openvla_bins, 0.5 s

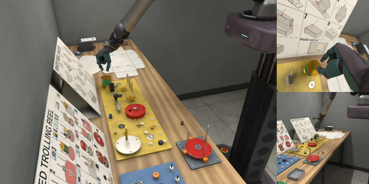R -180 -126 1160, 3 85 52, -92 -18 36, 7, tips 15 31 125, 15 62 125, 6 44 74, -10 40 66, -22 39 60. Base. Camera 614, -3 -85 -53

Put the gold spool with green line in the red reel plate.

129 143 137 128 128 128 18 128 128 128 128 128 128 128 128 128 128 128 128 128 128 128 128 128 128
